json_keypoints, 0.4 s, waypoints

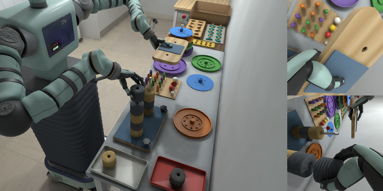R 477 -102 281, 62 -17 -77, 26 97 0, 48, tips 13 8 105, 18 69 106, 4 69 105. L 525 259 295, 99 -16 0, 0 0 100, 15, tips 12 -26 104, 18 -53 106, 4 -53 105. Base. Camera 672 -655 787, -21 71 -67, 95 32 4
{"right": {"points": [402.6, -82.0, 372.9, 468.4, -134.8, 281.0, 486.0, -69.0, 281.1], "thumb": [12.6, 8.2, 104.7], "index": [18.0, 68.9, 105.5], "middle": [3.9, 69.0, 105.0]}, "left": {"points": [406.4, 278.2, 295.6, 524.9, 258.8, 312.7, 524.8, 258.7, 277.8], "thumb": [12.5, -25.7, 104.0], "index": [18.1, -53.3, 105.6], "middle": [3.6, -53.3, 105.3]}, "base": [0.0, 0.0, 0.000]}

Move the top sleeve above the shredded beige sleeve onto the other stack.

{"right": {"points": [401.7, -82.3, 365.1, 470.2, -127.2, 273.5, 483.5, -75.6, 273.6], "thumb": [13.8, 25.2, 102.8], "index": [17.6, 56.4, 104.3], "middle": [3.8, 62.9, 104.0]}, "left": {"points": [406.3, 279.1, 296.0, 524.6, 259.0, 306.1, 524.6, 259.0, 285.3], "thumb": [13.6, -39.3, 99.9], "index": [17.4, -42.3, 102.0], "middle": [3.8, -46.0, 102.3]}, "base": [0.3, 0.2, 0.000]}
